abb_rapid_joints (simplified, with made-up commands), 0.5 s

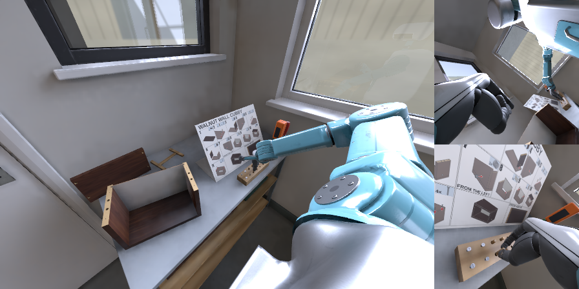R joints 35 94 -63 114 33 -58 106, 370 -552 844, 0 0 -100, 55 -84 0, 0, tips 15 40 123, 17 58 125, 7 44 66. L joints 1 36 13 129 124 -63 -64, 355 161 1072, 27 -81 -51, -3 52 -85, 0, tips 21 -44 80, 17 -48 124, 6 -44 74. Torso joints 300. Base. Head -44 37. Camera 133 -61 1370, 58 -56 -59, -70 -72 0
T_ROB_R: MoveAbsJ [34.5,93.9,-62.9,113.7,33.3,-58.5,106.1], v10, fine, tool0;
T_ROB_R: g_MoveTo 0.0;
T_ROB_R: Set_thumb [15.2,40.5,123.4];
T_ROB_R: Set_index [17.3,58.3,125.5];
T_ROB_R: Set_middle [6.6,44.2,66.4];
T_ROB_L: MoveAbsJ [1.3,36.0,13.4,128.5,123.7,-62.6,-64.4], v10, fine, tool0;
T_ROB_L: g_MoveTo 0.0;
T_ROB_L: Set_thumb [20.8,-44.0,80.2];
T_ROB_L: Set_index [17.2,-47.7,124.5];
T_ROB_L: Set_middle [6.3,-43.6,74.4];
Set_torso [299.8];
Set_base [0.0,0.0,0.0];
Set_head [-44.3,36.5];

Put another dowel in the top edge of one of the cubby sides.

T_ROB_R: MoveAbsJ [34.8,94.3,-62.5,114.2,34.0,-58.7,105.6], v10, fine, tool0;
T_ROB_R: Set_thumb [16.8,50.0,120.1];
T_ROB_R: Set_index [17.5,50.5,122.9];
T_ROB_R: Set_middle [6.5,44.2,66.8];
T_ROB_L: Set_thumb [20.7,-44.1,80.3];
T_ROB_L: Set_index [17.1,-47.6,124.4];
T_ROB_L: Set_middle [6.2,-43.8,74.4];
Set_base [0.0,0.1,0.0];
Set_head [-44.1,36.6];
